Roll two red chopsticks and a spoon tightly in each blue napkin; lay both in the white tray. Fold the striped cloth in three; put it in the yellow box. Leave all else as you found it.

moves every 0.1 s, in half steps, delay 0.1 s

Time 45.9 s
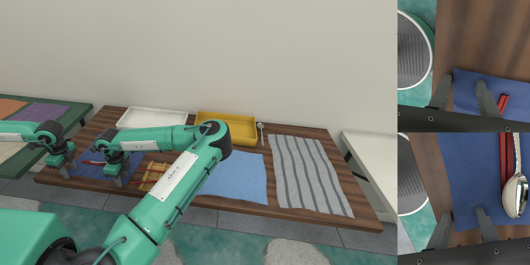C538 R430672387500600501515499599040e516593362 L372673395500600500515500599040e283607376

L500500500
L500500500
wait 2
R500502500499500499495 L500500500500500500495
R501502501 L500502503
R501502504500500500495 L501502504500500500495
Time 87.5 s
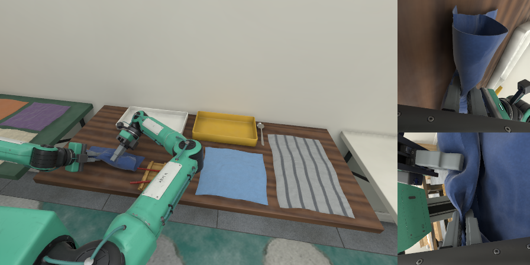C538 R416663406453547425508587549014e498623374 L398665414546560565510424564010e282611376

R506486500500500500512 L500498497500500500497
R508484508 L500498497500500500497
R511486514500500500512 L500498497500500500497
R513488518 L501498499500500500497
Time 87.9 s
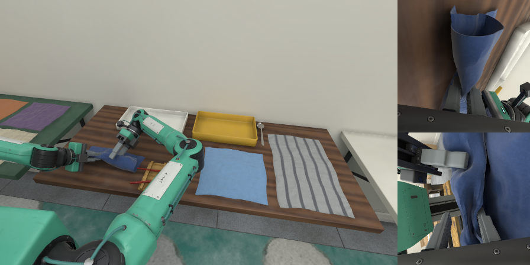C538 R416661406453547425508587549041e499622374 L397665415546560565509424564010e282611376

R513490518503500500505 L501498499500500500497
R510492510516500499500 L500496497501500499497
R507494499530500496505 L500496497501500499497
R508494494535498496500 L500498497500500500497
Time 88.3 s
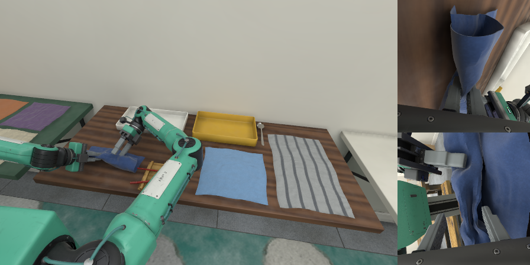C538 R419659410453550427508584553058e498620374 L397665415546560566509423564010e282611376

R508494494535498496505 L501498499500500500497
R507496496535500496500 L501498499500500500497
R508496494537502494505e537466480 L500498497500500500497
R508496494537500494500e535468479 L500498497500500500497
